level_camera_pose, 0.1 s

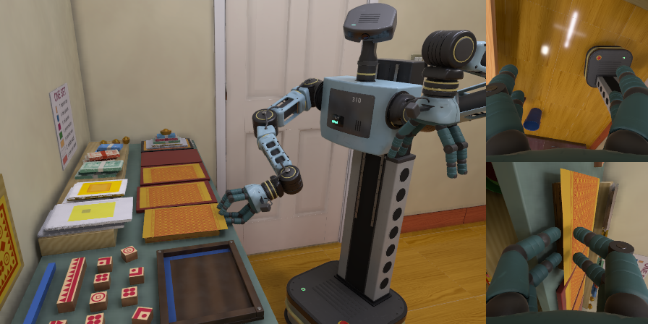R -49 491 908, -89 41 -20, -40 -91 -9, 14, tips 19 -15 131, 19 15 131, -19 15 131, -19 -15 131. L 384 237 678, 0 100 0, -53 0 85, 112, tips 19 66 131, 19 -66 131, -19 -66 131, -19 66 131. Base. Camera 472, 0 34 94, 100 -1 0
R488623477411541480460409491014t500500500i500500500m500500500r500500500 L596559420500600500447500585112t500500500i500500500m500500500r500500500 B500500500

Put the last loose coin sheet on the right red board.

R488622477411541480460409491004t500505500i500495500m500495500r500504500
